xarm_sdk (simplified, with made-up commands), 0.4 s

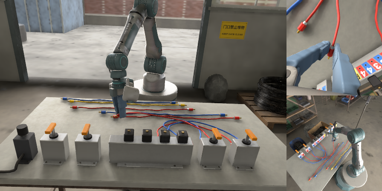R 530 -178 873, 15 11 -98, 78 59 18, 13. Base. Camera 1417 -108 1369, -91 2 -40, 1 100 4
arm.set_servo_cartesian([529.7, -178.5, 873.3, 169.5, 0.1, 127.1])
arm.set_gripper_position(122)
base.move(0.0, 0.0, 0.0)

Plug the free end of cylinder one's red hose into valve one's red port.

arm.set_servo_cartesian([569.2, -93.1, 877.0, 171.8, 0.0, 144.6])
arm.set_gripper_position(0)
